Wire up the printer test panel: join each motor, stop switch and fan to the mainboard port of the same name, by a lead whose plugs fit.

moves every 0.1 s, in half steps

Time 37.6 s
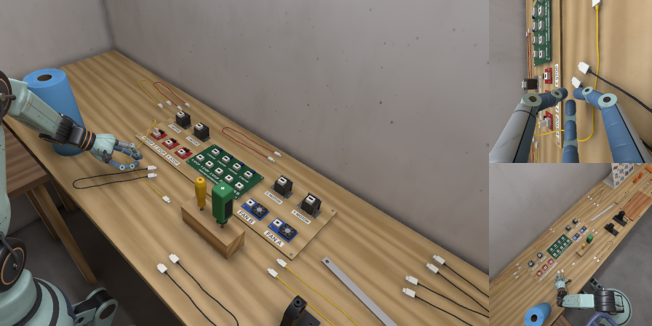C544 R418694452576562521437578496011t500486647i512507646m488507647e377588383

R506524493474482488500
R507534497486490493500
R507534501495496498500
R505520502
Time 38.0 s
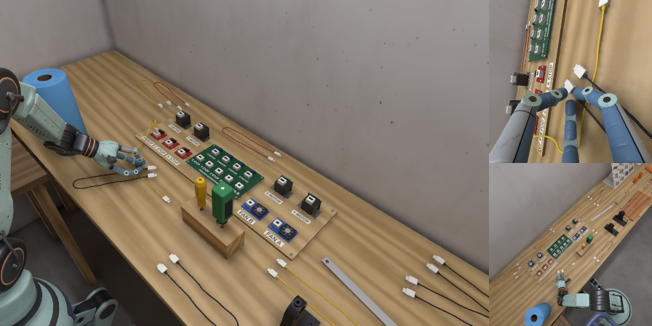C544 R419701452577561520441579484011t500486647i512507646m488507647e377591388

R503508501
hold
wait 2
R500502500
R503504503499502498500
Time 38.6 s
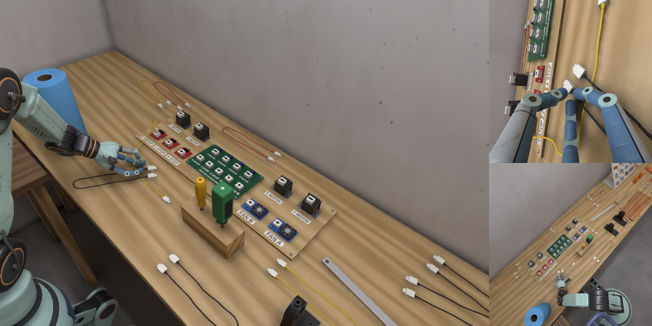C544 R420701452577561520441579485011t500486647i512507646m488507647e377592389

R506508504499504498500
R505510506500506500500
R505508506501506502500
R504508505500506500500
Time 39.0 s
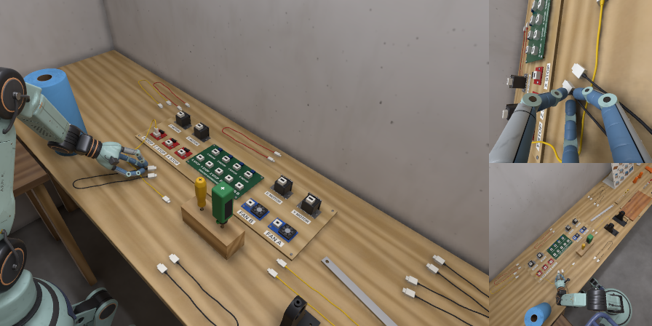C544 R421703453578561517441580487011t500486647i512507646m488507647e377594392

R503508503
R501508502
R500500500
hold
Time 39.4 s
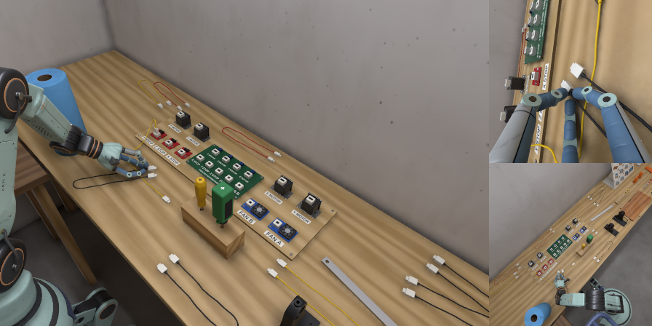C544 R421704453578560516441580488010t500486647i512506646m488506647e377594394

Ri501502501
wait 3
R503498501t500494500i506504500m495504500
Rt500491500i510507500m491505500
R504498500i511507500m492504500
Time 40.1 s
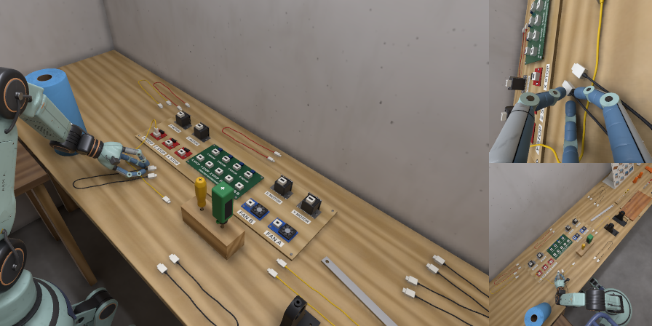C544 R421704453578560516441580488019t500482647i515509646m485509646e377594394

R502498499i510507500m494503500
R502498499i508506501m496503501
R504498500i506505501m498502500
R507498501503500501500m500501500
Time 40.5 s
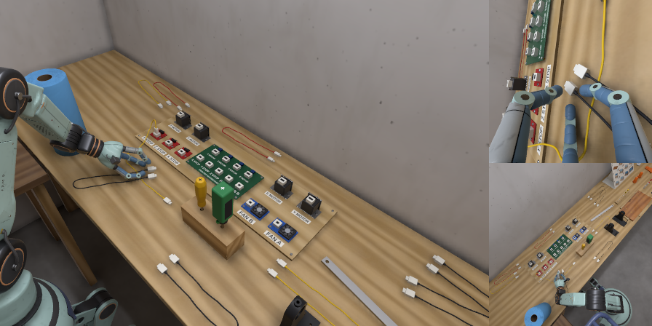C544 R422703453578560516441580488032t500477647i522513646m479512647e378594393

R512500501i503503502
R514502502500500500500
R517502503i501502502m501499500
R520502504i500501501
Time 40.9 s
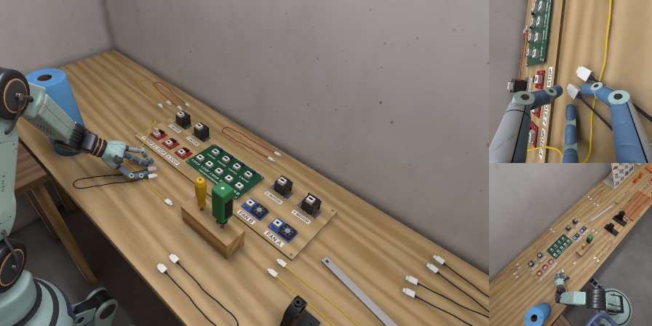C544 R425703454578561516441580488033t500477647i524513647m480512646e379594393

R518502505i499501501
R511502504i498501501
hold
Ri498501501
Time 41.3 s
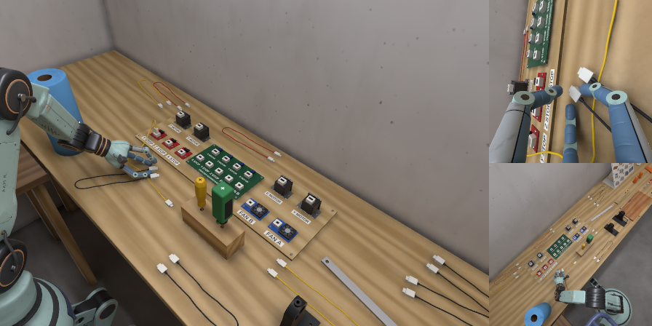C544 R427703454578561516441580488031t500477647i522512647m480511646e379594393

hold
Ri498502500
Ri498502500
R500502500i497502499
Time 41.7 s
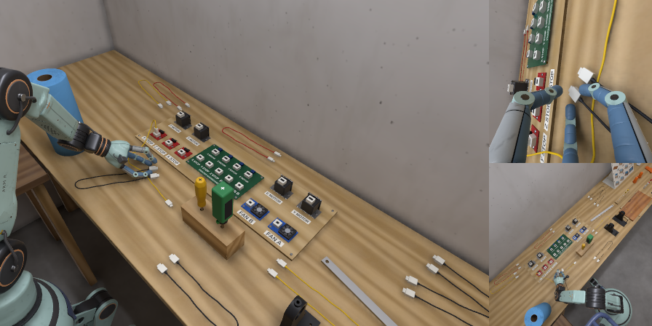C544 R427703454578561516441580488030t500477647i521512648m480511646e380594393

R500506500
R500508500
R500500500
Rm500502500
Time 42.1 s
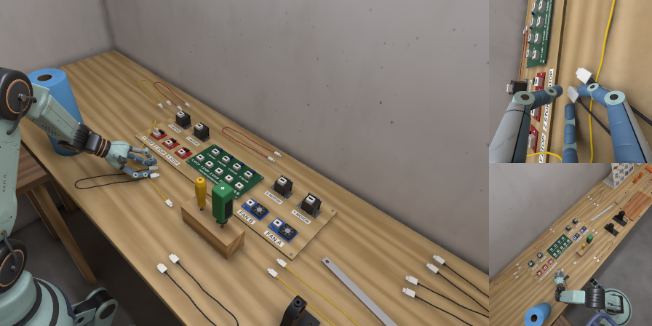C544 R427703454578561516441580488028t500477647i520510646m480510646e380594393

Ri499504500
hold
hold
hold
R501502502t500504500i497501501m502498501
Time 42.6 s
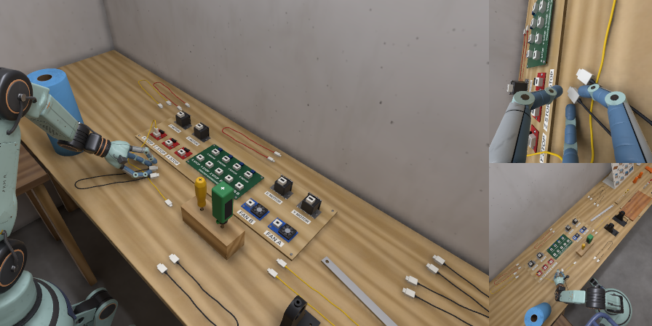C544 R427703454578560516441580488029t500477647i519511646m481512646e380594393

R501504502t500506500i497498501m503498501
Rm504498500
R501506502t500506500i495498500m505497500
Rt500506500i495498500m505498500
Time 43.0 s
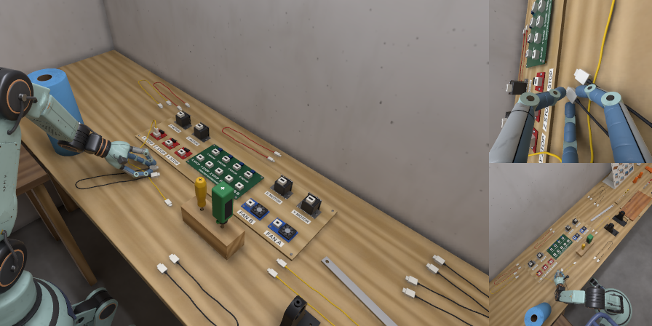C544 R427704454578561516441580488018t500485647i516507647m484508647e380595394

R502506499t500506500i498501500m501501500
R502506499t500506500
R502506499t500506499
R501508502t500506500i500503500
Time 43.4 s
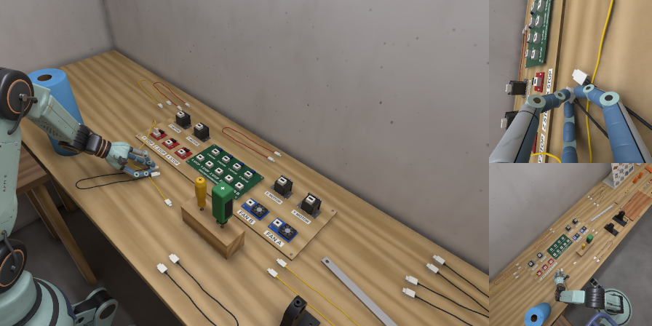C544 R427704454578560516441580488012t500492647i515506646m484506646e380595394

R501508502t500505500
R503508501t500505500
R503508501t500503498i494501499m505501499
Rt500510494i486496494m514496494
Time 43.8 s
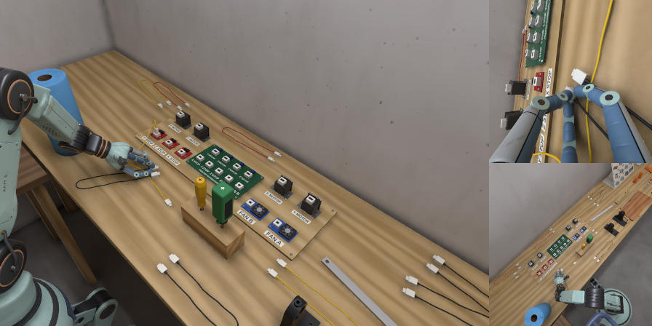C544 R427704454578560516441580489009t500495647i516505646m484505646e380595394

Rt500516490i478492489m521492489
R503508501t500517489i477491487m523491487
hold
hold
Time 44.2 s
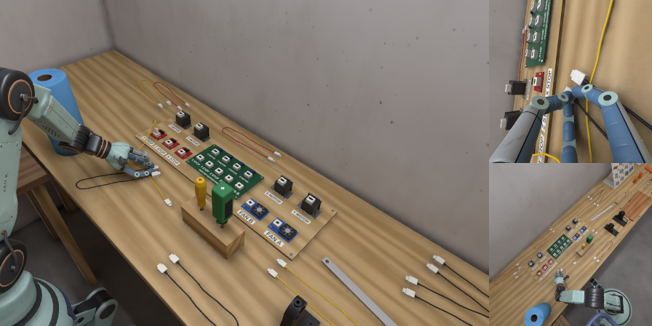C544 R427705454578560516441580489006t500497646i514503645m486504645e380595394

hold
R500502500
R500496500
R502488499
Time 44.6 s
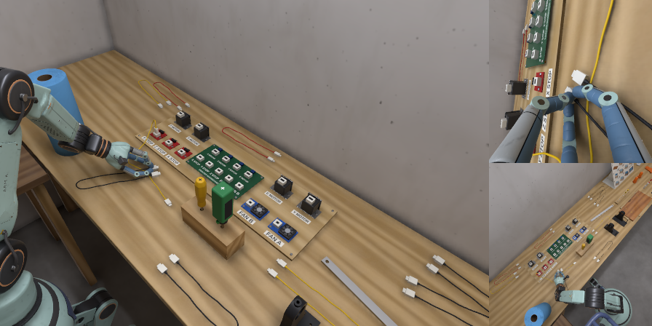C544 R427704454578560516441580488004t500499644i514504646m486505646e380595394

R500480500
hold
R500496500
hold
hold
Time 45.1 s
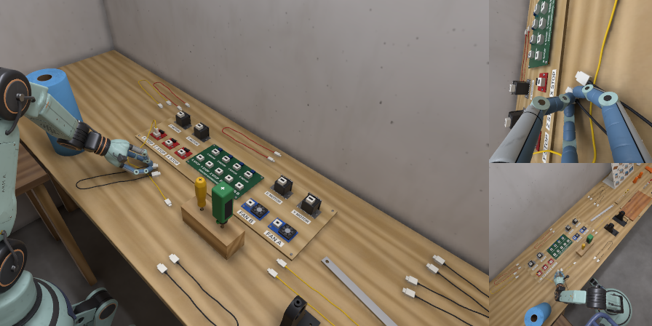C544 R427702454578561516441580488004t500500644i514504646m486505646e379594392

R500484500503504501500
R503470503508508503500
R505468506516514506500
R509474509522522510500
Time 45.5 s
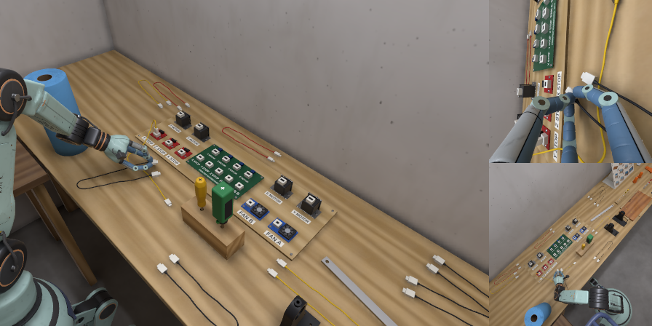C544 R428697455577561515438579497004t500500644i514504646m486505646e379592389

R513476514526526512500
R515480517526526512500
R515482517523526511500
R517484517523526511500
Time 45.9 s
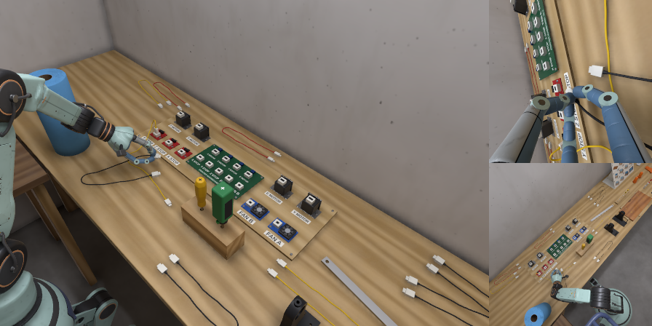C544 R430692458574566512433571523004t500500644i514504646m486505646e380591387

R517486518525526511500
R517486518525526511500
R517486518523526511500
R518486520523526511500
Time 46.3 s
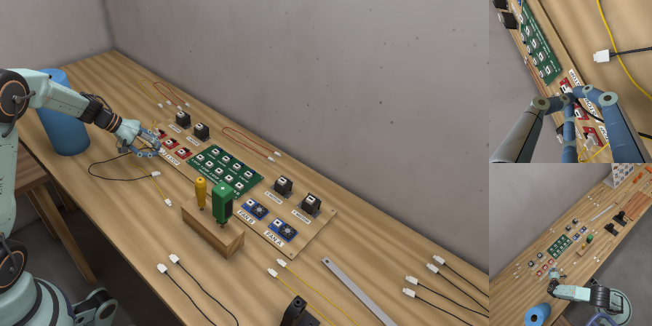C544 R434689462571570509435559548004t500500644i514504646m486505646e381592388

R520488519525526511500
R518488520526526512500
R518488520524526513500
R520488519523526511500
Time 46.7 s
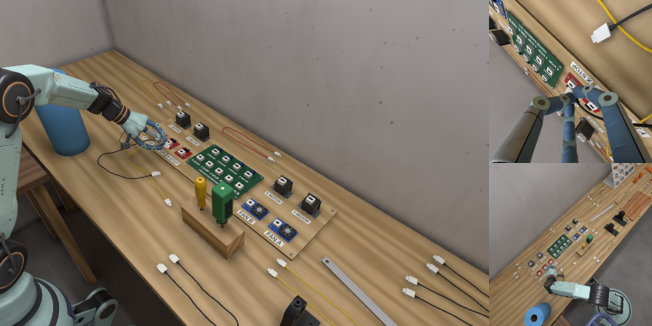C544 R438687466566575509442542570004t500500644i514504646m486506646e383593389

R520488519523526511500
R518488520526526512500
R518488520526526512500
R520486519523526511500
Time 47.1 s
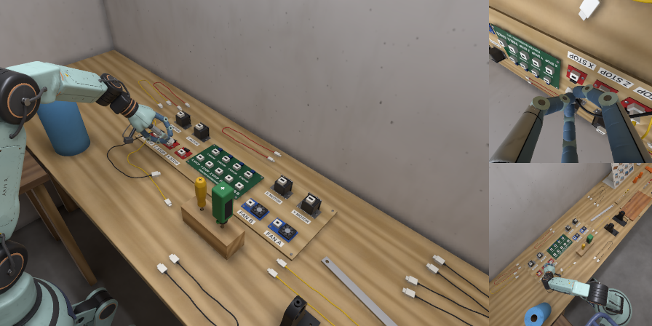C544 R442685471560579510455523586004t500500644i514504646m486506646e385594390

R520486519523526511500
R518488520524526513500
R518488520524524513500
R521488521526524512500
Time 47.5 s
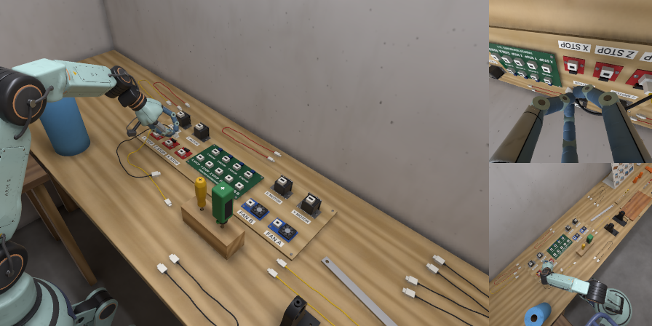C544 R446682475555583513472504596004t500500644i514504646m486506646e387595391

R521488521526526512500
R520486519524526513500
R520486519524524513500
R520488519524526513500
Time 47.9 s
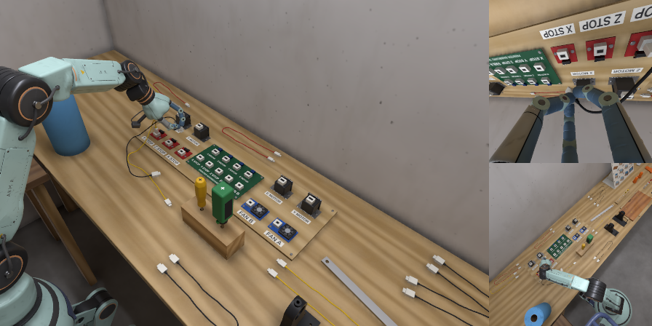C544 R450679480550585518491484598004t500500644i514504646m486506646e389596392

R521488521524526513500
R521488521525524515500
R521486521525524515500
R520486519522526514500
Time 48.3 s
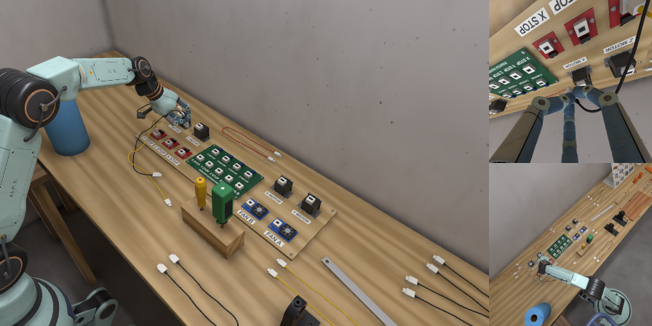C544 R454676485544586524513467594004t500500644i514504646m486506646e392598393

R521488521523526516500
R521488521525524515500
R521488521525524515500
R521490521523524516500
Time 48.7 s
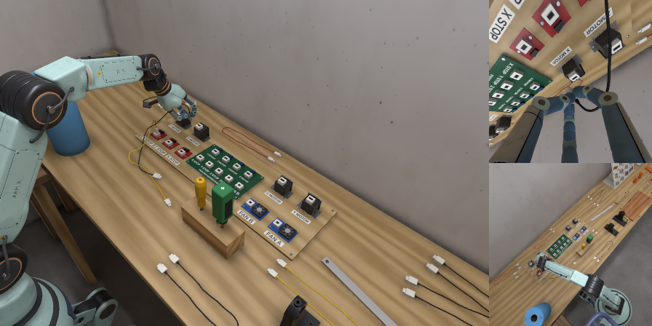C544 R459674490539586531535455582004t500500644i514504646m486506646e395600395

R524494522521524517500
R524500524521524517500
R522512523521524517500
R518526520517520517500
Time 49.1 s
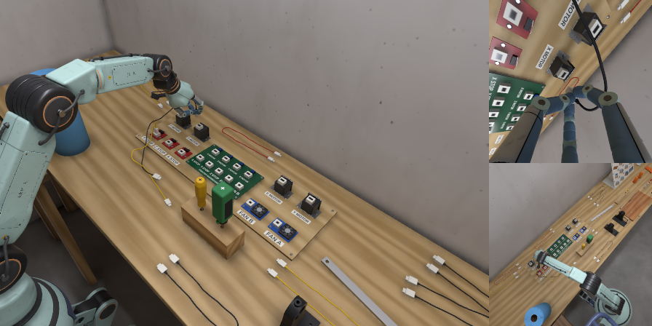C544 R463674495534586538555449566004t500500644i514504646m486506646e399604397

R512538512510512511500
R506542504
R501530502
R498512501
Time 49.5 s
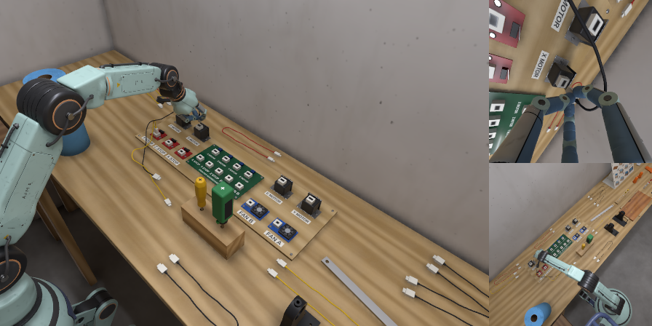C544 R465682497532586539561449561004t500500644i514504646m486506646e401607399

hold
R500500500
hold
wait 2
R499506498500502500500
